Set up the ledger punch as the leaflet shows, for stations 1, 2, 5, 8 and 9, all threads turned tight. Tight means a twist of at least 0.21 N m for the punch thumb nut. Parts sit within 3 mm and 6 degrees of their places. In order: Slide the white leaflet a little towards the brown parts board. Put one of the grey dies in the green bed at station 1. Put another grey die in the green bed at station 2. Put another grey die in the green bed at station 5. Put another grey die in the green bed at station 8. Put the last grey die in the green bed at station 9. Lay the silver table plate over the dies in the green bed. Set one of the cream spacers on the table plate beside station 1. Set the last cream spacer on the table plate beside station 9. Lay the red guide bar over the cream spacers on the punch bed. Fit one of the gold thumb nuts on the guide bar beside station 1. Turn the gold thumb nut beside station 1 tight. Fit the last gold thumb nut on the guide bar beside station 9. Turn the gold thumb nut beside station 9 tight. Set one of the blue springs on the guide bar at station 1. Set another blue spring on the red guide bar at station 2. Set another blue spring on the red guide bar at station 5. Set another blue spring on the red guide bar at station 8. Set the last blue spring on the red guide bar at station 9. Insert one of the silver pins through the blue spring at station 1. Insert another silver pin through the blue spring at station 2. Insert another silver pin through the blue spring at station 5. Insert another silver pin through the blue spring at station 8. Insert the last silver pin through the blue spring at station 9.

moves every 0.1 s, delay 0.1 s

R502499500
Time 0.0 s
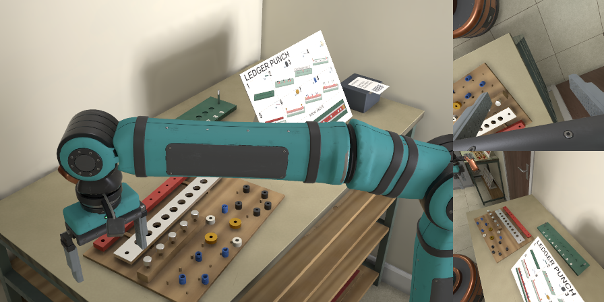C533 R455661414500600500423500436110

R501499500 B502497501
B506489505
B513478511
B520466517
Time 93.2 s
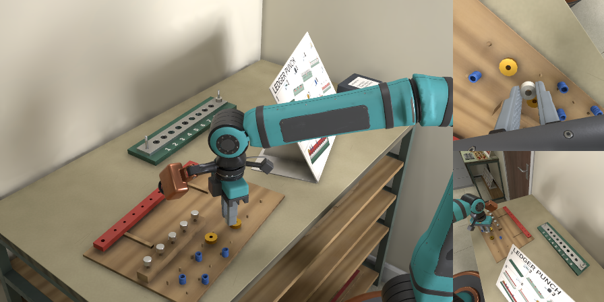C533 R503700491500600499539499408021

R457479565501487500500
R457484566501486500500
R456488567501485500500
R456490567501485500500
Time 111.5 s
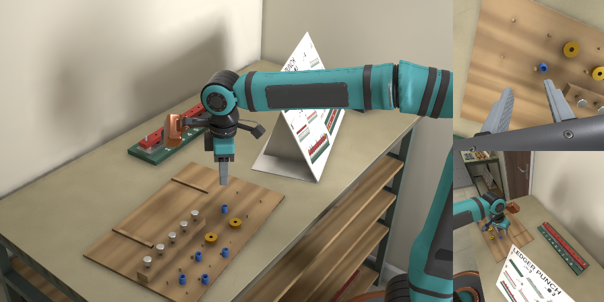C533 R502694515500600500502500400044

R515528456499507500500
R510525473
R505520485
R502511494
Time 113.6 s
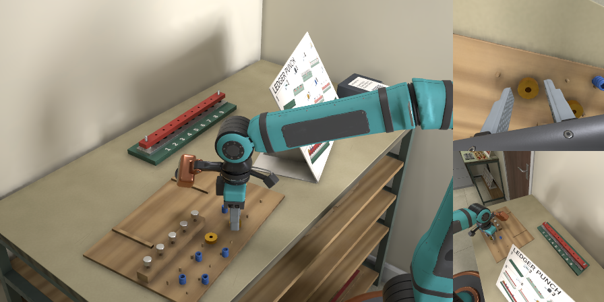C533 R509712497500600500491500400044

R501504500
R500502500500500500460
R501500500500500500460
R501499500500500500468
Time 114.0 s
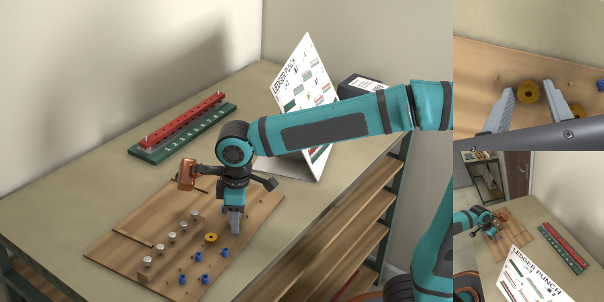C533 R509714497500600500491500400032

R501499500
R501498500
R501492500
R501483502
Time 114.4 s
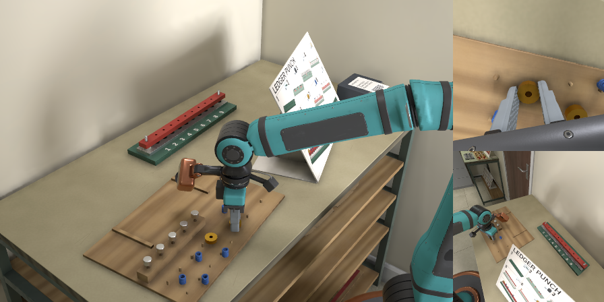C533 R509714497500600500491500400028

R500471513500501500500
R498462528500503500500
R496461548500506500500
R496465563501510500500
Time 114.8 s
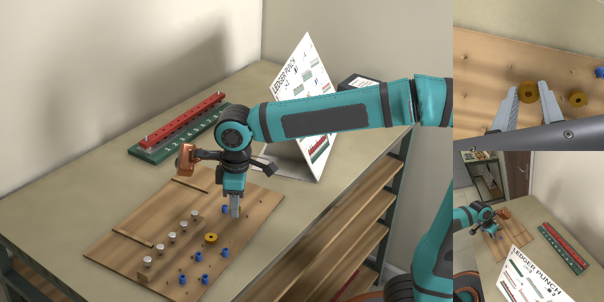C533 R508704503500600499489499401028

R495471573501513500500
R495476577501515500500
R495479578501517500500
R495483578501518500500
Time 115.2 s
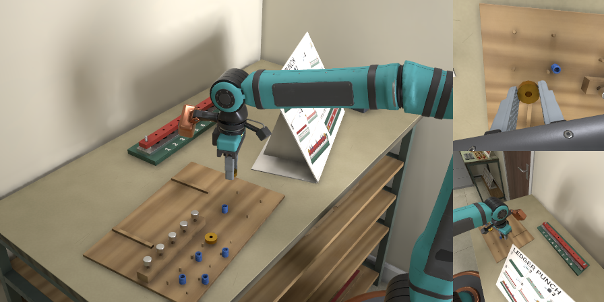C533 R506694527500600499474499403028

R495485579501519500500
R495487579501520499500
R495488580501521499500
R495489580502521499500
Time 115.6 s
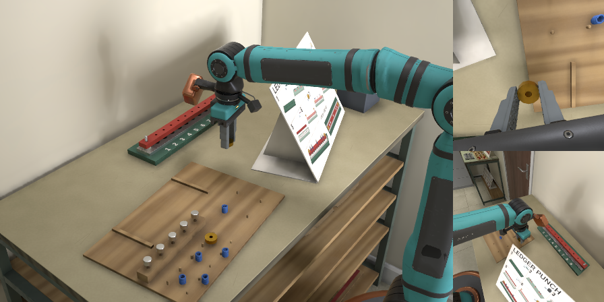C533 R504689554500600499453499412028

R495491580502521500500
R495492580501521500500
R494494580501521500500
R494495580501521500500
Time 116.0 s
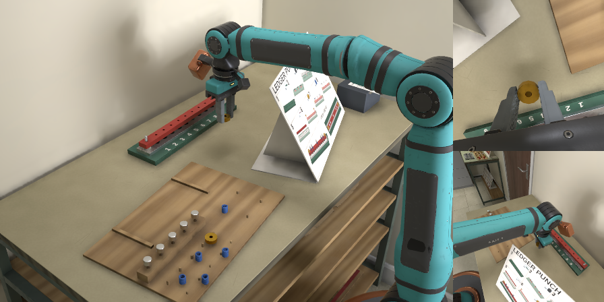C533 R501686582500600499432499427028

R494497580501520499500
R494499580501519500500
R494501580501518500500
R494504580501516500500
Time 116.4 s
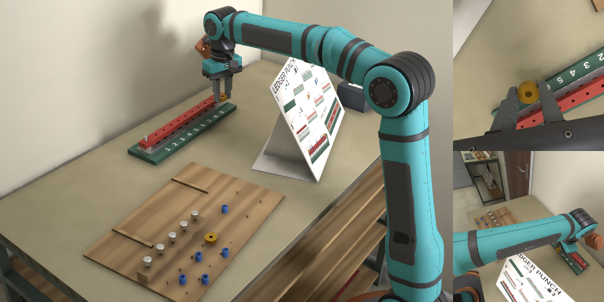C533 R499686610500600499417499445028

R494507579501515500500
R494511576501513500500
R495516565500509500500
R496519552500505500500
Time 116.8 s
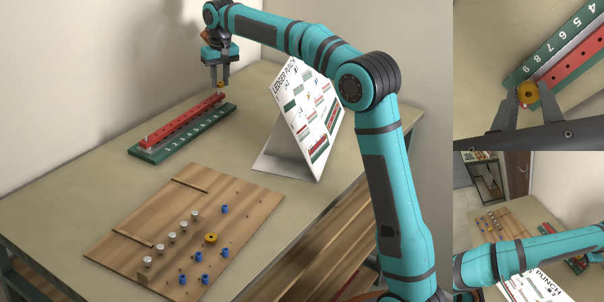C533 R497688637500600500408499460028

R497520534
R498518519501501500500
R499511506
hold
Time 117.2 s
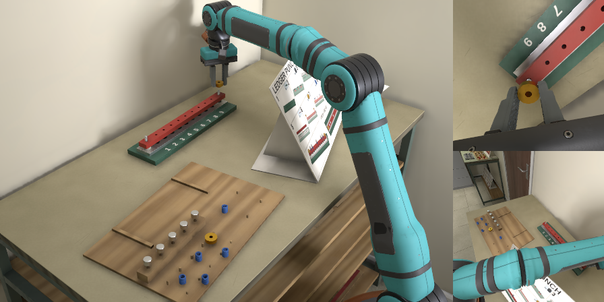C533 R496696649500600499407499463028

R500499499
hold
hold
hold
hold
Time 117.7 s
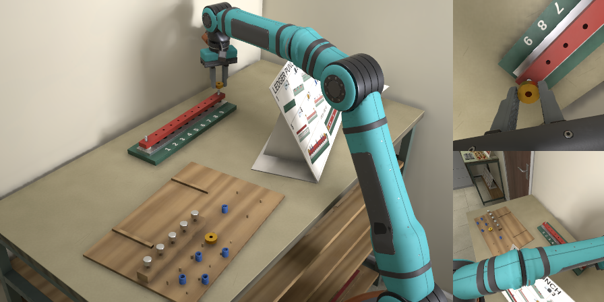C533 R496696649500600500407500463028

R500498498
R499498497
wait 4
R500499499
R501501499
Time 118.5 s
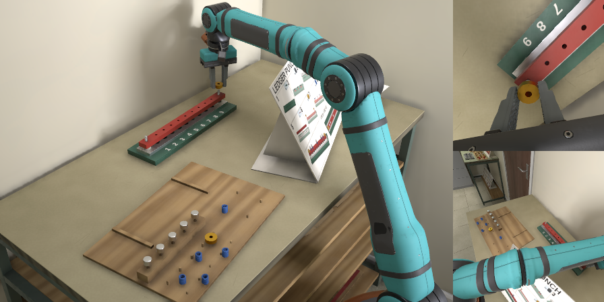C533 R496696649500600500407500463028

R501503499
R501504499
R500504498
R500505498
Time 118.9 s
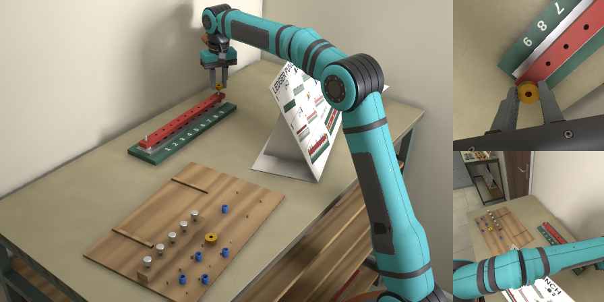C533 R496698649500600500407500463028

R500505498
R500505499
R500504499
R500503499
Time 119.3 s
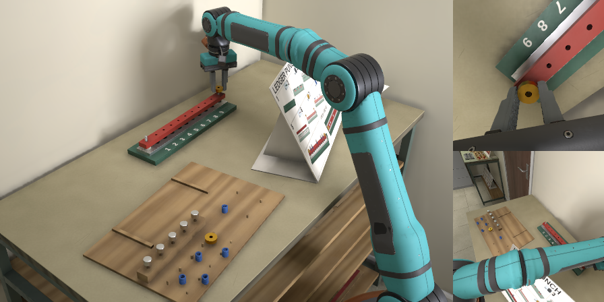C533 R496700649500600500407500463027

hold
R500500498
hold
hold
R500499498500522500500
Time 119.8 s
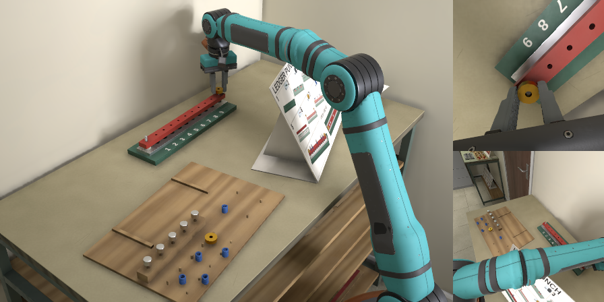C533 R496701649500600500407500463027

R500499498500543500500
R500499498500561500500
R500499498500565499500
R500499498500566499500
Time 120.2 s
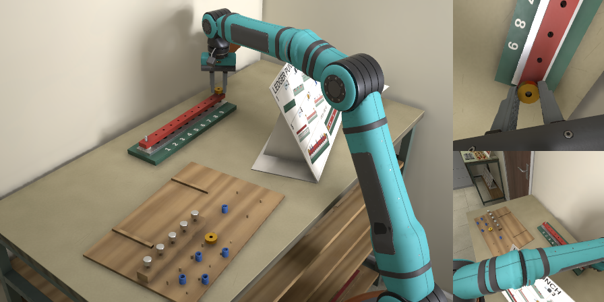C533 R496701649500600500401500512027

R500499498500566500500
R500499499500565500500
R500499499499565500500
R500499499499565500500
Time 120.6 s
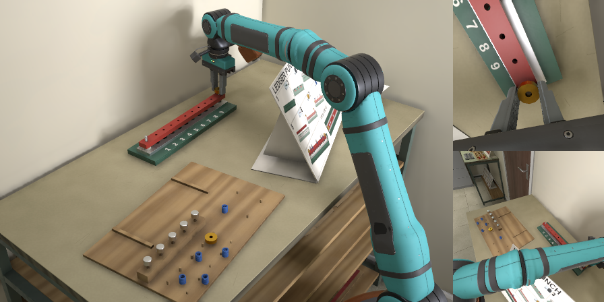C533 R496701649500600501438499579027

R500499499499565500500
R500499499499565500500
R500499499499562500500
R500499498500543500500
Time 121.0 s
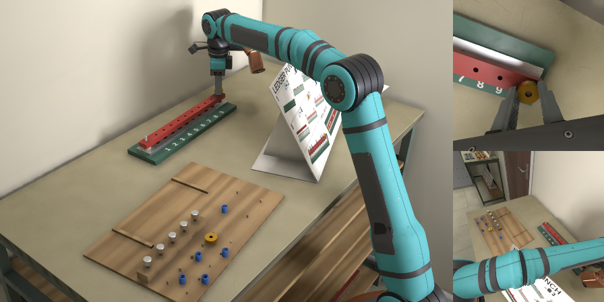C533 R496701649500600500512500599027

R500499498500518500511
R500499498499484500500
R500499498499458500500
R500498499500441500500
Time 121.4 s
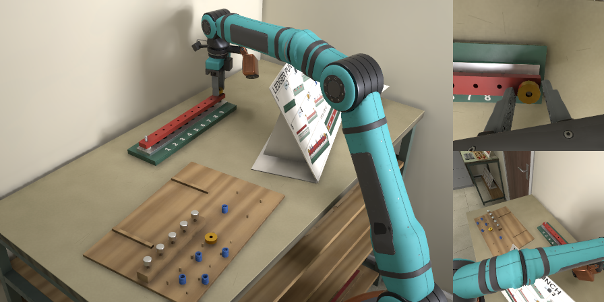C533 R496701649500600500528500596038

R500498499500435500500
R500498499500435500500
R500498499500435500500
R501499498501435500500
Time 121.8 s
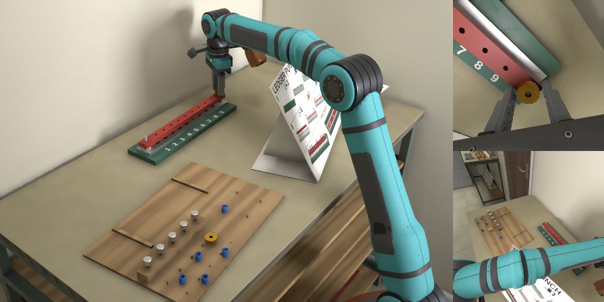C533 R496701649500600499453501588038

R501498498501435501500
R501498498501435501500
R500498499500435500500
R500499499500435500500
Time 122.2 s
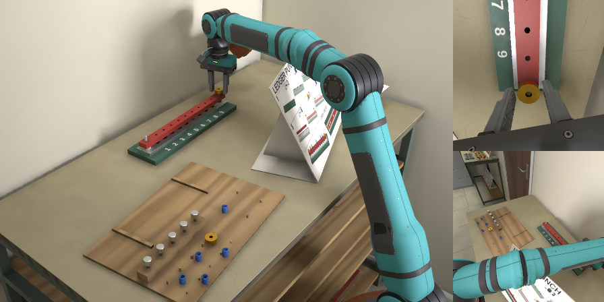C533 R496701649500600500404500529038

R500499499500439500500
R500498499500457501500
R501498498501482501462
R500498498501516500500
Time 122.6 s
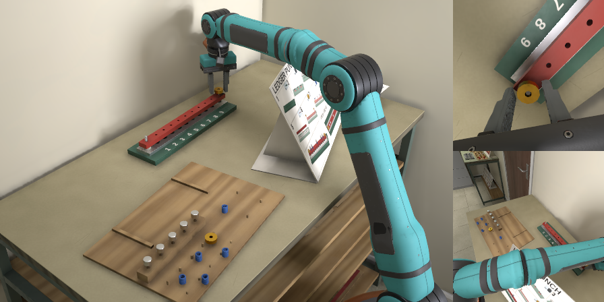C533 R496701649500600499406500465038

R501499498501543500500
R500499498500559500500
R500499498500565500500
R500499498500566500500
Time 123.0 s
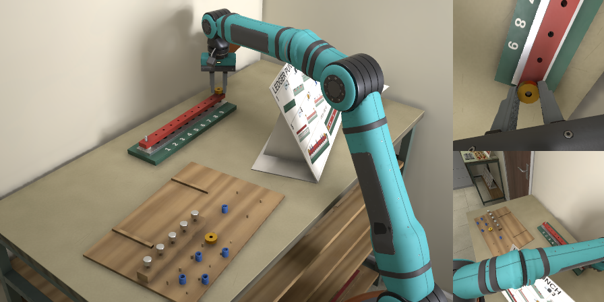C533 R496701649500600500401500511027

R500499498500566500500
R500499498500565500500
R500498498500565500500
R500498498500565500500
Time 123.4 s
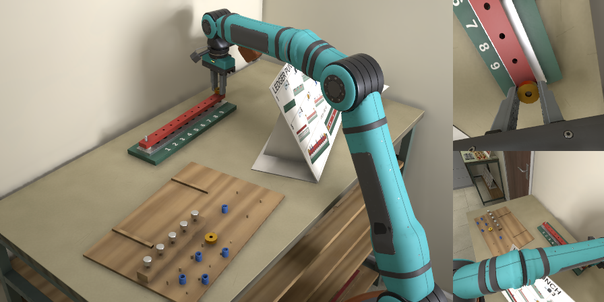C533 R496701649500600500438500578027

R500499498500566500500
R500499498500565500500
R500499498500562500500
R500498498500543500500
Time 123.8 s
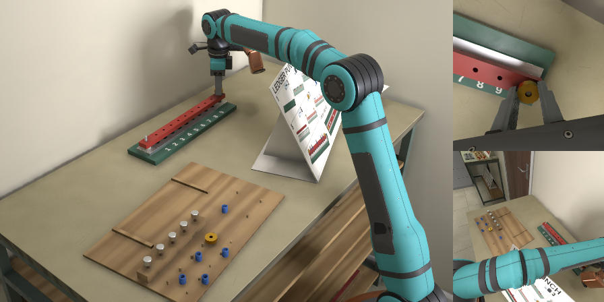C533 R496701649500600500512500599027

R500498498500522500500
hold
hold
hold
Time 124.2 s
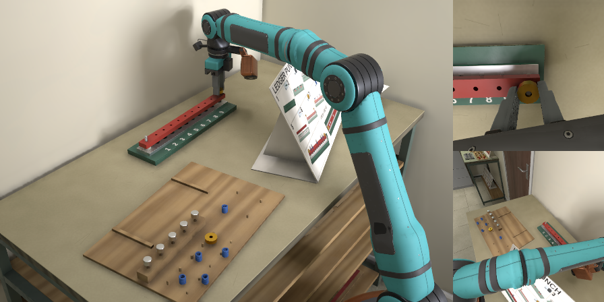C533 R496701649500600500540500592027

R500498498500478500511
R500498498500456500500
R500498498500439500500
R500498498500435500500
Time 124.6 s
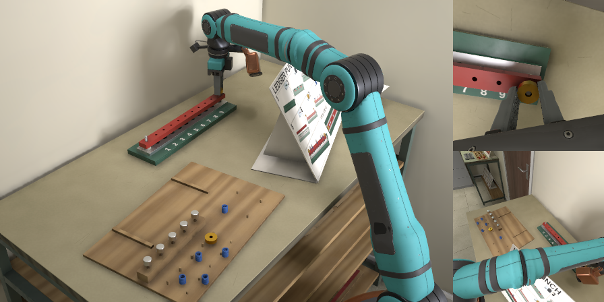C533 R496701649500600500511500599027

R500498498500434500500
R500499499500433500500
R500499499500434500500
R500499499500435500500
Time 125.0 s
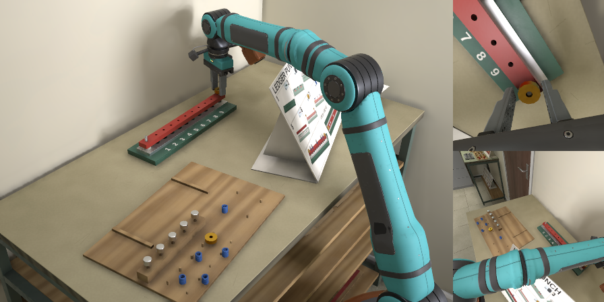C533 R496701649500600500437500578038

R500498499500435500500
R501498499501435500500
R501499499501435501500
R501498498500439501500
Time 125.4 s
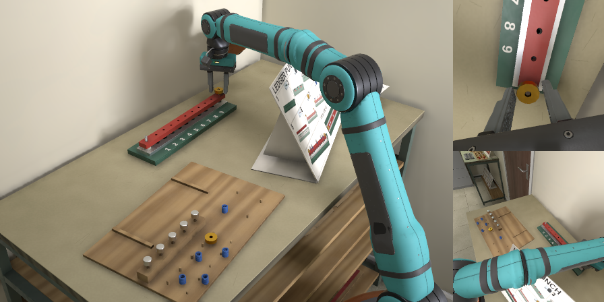C533 R496701649501600500400501510038

R500498498500457501500
R500498499500482500462
R500499499500516500500
R500498499500543500500
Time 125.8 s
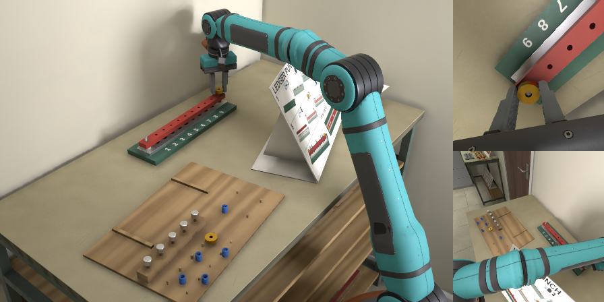C533 R496701649500600500406500465029

R500498499501559500500
R500498499501565500500
R500498499500565500500
R500498499500565500500
